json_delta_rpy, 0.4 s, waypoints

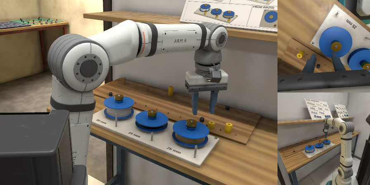R 282 -390 98, 5 -6 -100, 1 100 -6, 42. Base. Camera -397 -123 438, 92 -9 -38, -9 -100 3

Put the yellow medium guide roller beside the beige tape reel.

{"arm": {"position": {"x": 8.5, "y": -35.0, "z": -10.2}, "rotation": {"roll": -5.3, "pitch": 3.3, "yaw": 41.4}, "grip": 0.35}, "base": {"forward": 0.3, "left": 0.0, "turn_left": 0.0}}
